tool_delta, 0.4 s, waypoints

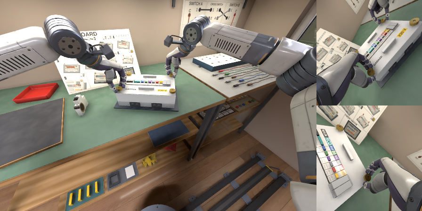R 72 240 528, 1 100 0, -46 0 89, 27, tips 15 25 124, 24 68 126, 6 68 125, -10 40 63, -22 40 55. L -171 241 394, 0 100 0, -38 0 -93, 27, tips 15 -26 124, 24 -68 125, 6 -68 125, -10 -41 62, -22 -40 56. Base. Head -2 41. Camera 338, 0 66 75, 100 0 0

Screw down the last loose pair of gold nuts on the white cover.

R499502500500500405501t500500500i500500500m500500500r500500503l501499504 L499500500500500404500t500500500i500501500m499500500r500501502l501501503 B500500500
